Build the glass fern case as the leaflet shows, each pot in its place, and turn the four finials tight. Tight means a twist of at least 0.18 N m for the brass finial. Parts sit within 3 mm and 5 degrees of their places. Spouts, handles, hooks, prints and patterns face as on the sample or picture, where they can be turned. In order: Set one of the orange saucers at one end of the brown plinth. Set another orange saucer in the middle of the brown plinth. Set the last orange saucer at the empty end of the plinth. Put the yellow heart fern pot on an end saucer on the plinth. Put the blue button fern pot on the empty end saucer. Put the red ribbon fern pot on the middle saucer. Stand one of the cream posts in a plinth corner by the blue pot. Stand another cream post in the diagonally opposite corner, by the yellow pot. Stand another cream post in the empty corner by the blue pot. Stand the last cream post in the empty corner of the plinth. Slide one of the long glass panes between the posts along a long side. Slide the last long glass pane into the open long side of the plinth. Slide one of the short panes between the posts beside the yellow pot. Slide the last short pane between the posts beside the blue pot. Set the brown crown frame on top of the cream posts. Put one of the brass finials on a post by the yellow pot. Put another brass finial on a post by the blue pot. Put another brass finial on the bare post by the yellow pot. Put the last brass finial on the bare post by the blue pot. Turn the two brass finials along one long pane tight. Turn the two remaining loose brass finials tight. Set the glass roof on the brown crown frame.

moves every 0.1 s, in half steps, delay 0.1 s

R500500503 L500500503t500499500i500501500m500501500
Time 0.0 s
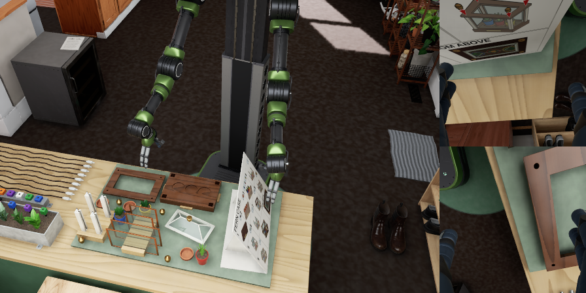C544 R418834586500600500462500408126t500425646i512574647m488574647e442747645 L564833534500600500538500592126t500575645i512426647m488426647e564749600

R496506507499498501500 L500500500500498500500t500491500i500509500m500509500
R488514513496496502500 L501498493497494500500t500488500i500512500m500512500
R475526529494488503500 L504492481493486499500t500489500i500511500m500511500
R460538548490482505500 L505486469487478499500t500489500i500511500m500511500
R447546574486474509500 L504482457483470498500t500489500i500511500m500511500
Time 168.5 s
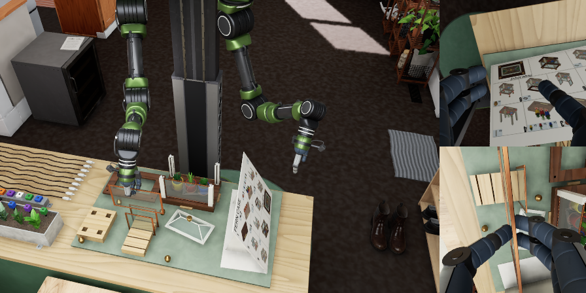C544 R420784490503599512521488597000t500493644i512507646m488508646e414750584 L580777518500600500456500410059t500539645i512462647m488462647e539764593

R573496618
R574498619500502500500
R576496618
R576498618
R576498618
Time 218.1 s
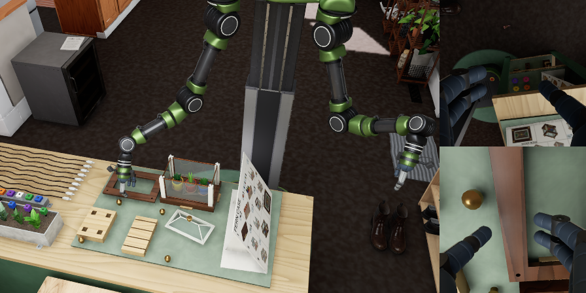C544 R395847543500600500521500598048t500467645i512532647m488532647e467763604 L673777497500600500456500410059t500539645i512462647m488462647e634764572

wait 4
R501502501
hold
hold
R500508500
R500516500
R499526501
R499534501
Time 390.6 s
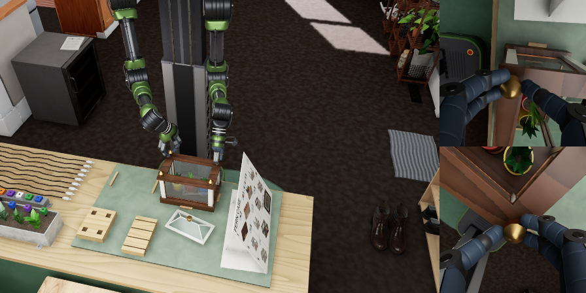C544 R444813571500600500416500446018t500482645i512517646m488517646e402763644 L499813558500600500479500402014t500517643i512488645m488482646e496773661

R499500501497628500500t500512495i500490497m500489496 L496498504500626500500i500514495
R499498501499638499500t500514494i500489496m500488496 L496500504499638501500t500481492i500513495m500518493
R499498501499642499500t500515494 L496500504499642501500
R500498500497618497500t500508497i500495498m500494498 L497500506499618501500t500490496i500506497m500509497
R500498500497576497500t500500501i500501500m500501500 L499498504500576503500t500499500i500500499m500500501
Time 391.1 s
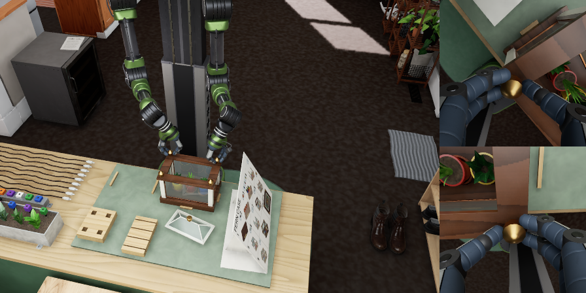C544 R444813571499600501403499525016t500482644i512516646m488516646e399768656 L499813558501600500415501448014t500517643i512489645m488483646e498772652

R499498501497512497500t500498500i500502500m500502500 L500500506500514503500t500501500i500498500m500498500
R500500503499448499500t500497500i500502500m500502500 L502500504501448501500t500502500i500498500m500497500
R499500504500398500500 L502502504501400499500
R499500504500372500500i500501500 L500500503501372499500i500499500m500499500
R499500504500362497500t500501500 L499500501500362500500t500499499
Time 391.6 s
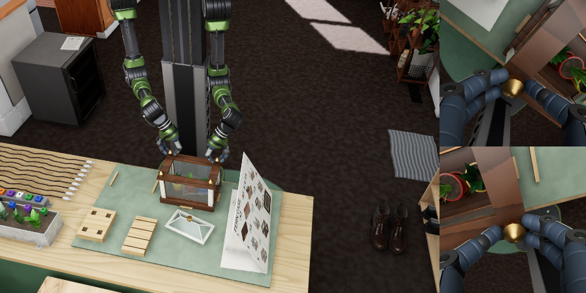C544 R444813571499600500402499522023t500479645i512519646m488519646e399767655 L499813559500600501416501446021t500522644i512486645m488480646e497772653

R500500503500358497500t500501500 L499500501497360500500
R500500503500382497500t500503501i500497501m500497501 L499500499496384502500t500503501i500497501m500504500
R500500503501424499500t500499500i500501500m500500501 L499500499494426500500
R500500503t500506498i500495498m500494498 Lm500499500
Rt500513495i500490497m500489496 Lt500491498i500507498m500506498
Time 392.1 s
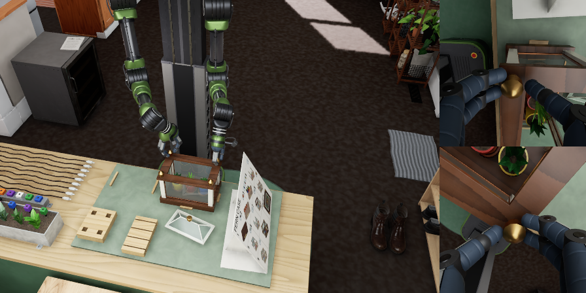C544 R444813571500600499415500448021t500480645i512518647m488518647e402763644 L499813559500600501476500403023t500523644i512484646m488481646e496773661

R499500501500522500500t500509497i500493498m500493497 L497500503500520500500t500480492i500515494m500515494
R500500500500564500500t500510497i500492498m500492497 L497500503501564499500t500474488i500520491m500520491
R499500501500604500500t500511496i500491497m500490497 L497500503500604500500t500478490i500516493
R499500501500628500500t500512495i500490496m500490496 L497498503500628500500i500517493m500520492
R499500501499638499500t500513495m500489496 L497498503499638501500
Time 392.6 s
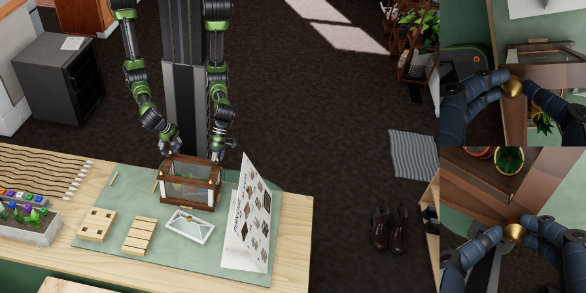C544 R444813571499600500405499468017t500482644i512516646m488516646e401764647 L499813559500600501456501410015t500518643i512488644m488483645e496773659

R500500500499642499500 L497498503499640501500i500516494m500519493
R500498500497618497500t500507498i500495499m500495499 L497498503497618503500t500489496i500508497m500510497
R500498500497574497500t500499500i500500501m500500501 L499498504500576503500t500499500i500500499m500499500
R500500503497512497500t500498500i500501500m500501500 L499500504500514503500t500501500i500498500m500498500
R500500503499448499500t500497500i500502499m500502499 L499500504500448500500
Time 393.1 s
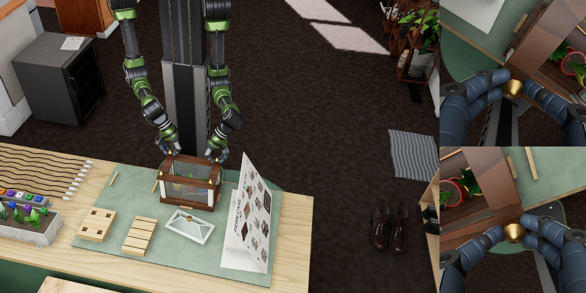C544 R444813570500600500414500551018t500482644i512517646m488517647e398769660 L498813559500600500404500473016t500519644i512488645m488483646e499772648

R499502504500400500500i500502499 L500500503500400500500
R499500504500372500500 L500500503500372500500t500499499
R499500504500360500500i500501500m500502500 L500500503500362500500i500500499
R500500503501358499500m500501500 L500500500499358499500
R500500503500382497500t500498501i500498501m500497501 L499500499497382500500t500500501i500500501m500502500
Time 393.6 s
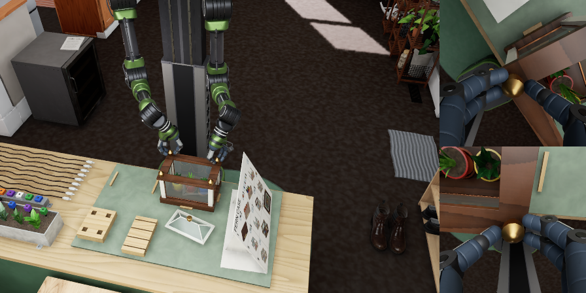C544 R444813571499600499401499483024t500479644i512519645m488520646e400765649 L499813559500600502442502418020t500521643i512486645m488482646e497773658

R500498503501424496500 L499498499494424500500t500489497i500508498m500510497
Rt500498501i500497501 Lt500480492i500516494m500518493
R500500503t500504499i500498499m500498499 Lt500483493i500513495m500515494
R499502501500522500500t500513496i500492497m500492497 L499500501499520499500t500485495i500511496m500515495
R499502501501566501500t500521492i500486494m500485494 L497500503500564500500t500486495m500514495
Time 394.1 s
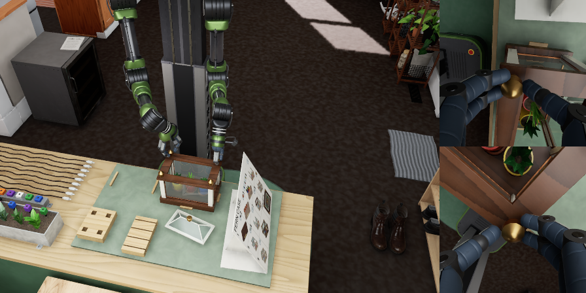C544 R444813571501600499417500444021t500479645i512517646m488517646e402763644 L499813559500600500481500402015t500518643i512489645m488483646e496773661

R499502501500604500500t500521491i500485494m500484493 L497500503500602500500
R499500501500628500500t500519492i500485494m500483493 L497500503499626501500t500487495i500509497m500513496
R500500500499638499500t500518493m500484494 L496500502499636501500m500512496
R500500500499642499500t500517493i500486495m500485494 L497498503499642501500
R500500500499618499500t500509497i500493498m500492498 L497498503499618501500t500493498i500505498m500506498
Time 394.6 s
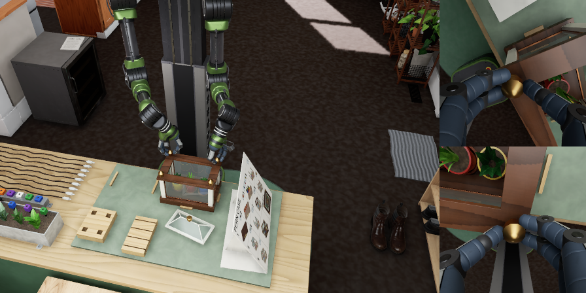C544 R444813571499600500400499506016t500482644i512515645m488516646e399767653 L499813559500600501427501432015t500519644i512489645m488484646e497772655

R500500500497574497500t500501500i500500501m500499500 L497498503499576501500t500499500i500500499m500500499
R500500503499512499500t500498500i500501500m500501500 L499500504499514501500t500501500i500498500m500498500
R500500503499448499500t500498500i500502500m500502500 L499500504500448500500t500502500i500498500m500498500
R499500504500398500500m500501499 L500500503500400500500
R499502504500372500500i500501499 L499500501500372500500m500499500
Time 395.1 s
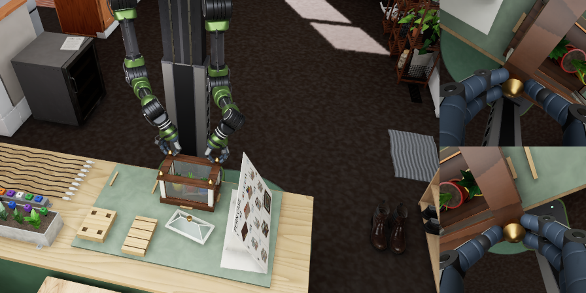C544 R444813570500600500411500545021t500480644i512518646m488518647e398769659 L499813559500600500405500467020t500522644i512487645m488482646e499772649

R499500504500362497500 L500500500500362500500t500499499
R500500503500358497500 L500500500497358500500
R500498503500382497500t500502501i500498501m500497501 L499500499496382502500t500499500m500502499
R500498503501424499500t500500501 L499498499494426500500t500488497i500508497m500510497
Rt500497501 Lt500479492i500516494m500518494
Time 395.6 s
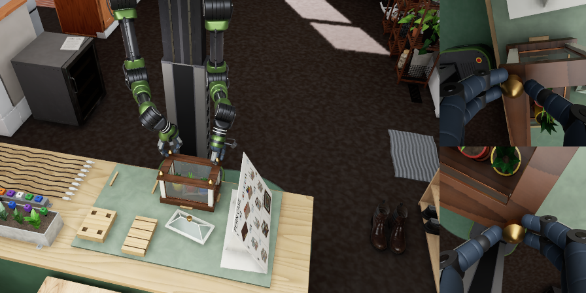C544 R444813571500600499410499457021t500480645i512518645m488518646e401764646 L499813559500600502467501406021t500521644i512486645m488481646e496773660

Rt500508497i500496498m500495498 Lt500479491i500516493m500518493
R499502501500520500500t500515494i500491496m500490495 L497500503499520499500t500486495i500512496m500515495
R499502501500564500500t500515494i500491496 L497500503500564500500i500510496
R499500501500604500500i500489496m500489496 L496500504500602500500
R499500501499628499500t500513495 L497500503500626500500i500510496m500514495
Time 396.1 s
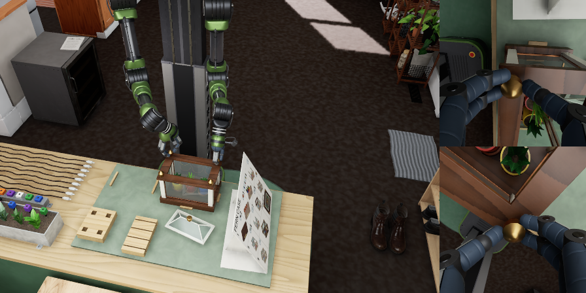C544 R444813571499600500408499460017t500482644i512516645m488516646e401765648 L499813559500600501464501407015t500518643i512489645m488483646e496773659

R500500500499638499500t500514495m500488496 L496500502499638501500
R499500499499642499500t500516494i500487496m500487495 L497500503499642501500
R500500500497618497500t500517493i500487495m500486494 L496500504499620501500t500484493i500511495m500515494
R500500500497576497500t500518493i500486495m500485494 L497500506499576501500t500482493i500512495m500516494
L499500504500538503500t500483493i500511495m500515494
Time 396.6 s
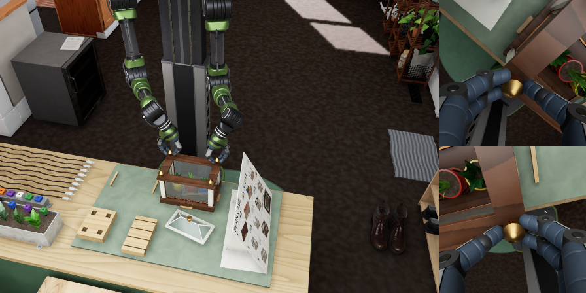C544 R444813571499600500409499541016t500482644i512516645m488515646e398769658 L499813559500600500407500463015t500519644i512490645m488483646e498772649

Rt500517493m500486494 L499500504501514501500
Lt500484493
hold
Rt500512496i500490497m500490497 Lt500488495i500508497m500511496
Rt500504499i500497499m500496499 Lt500496499i500503499m500504499
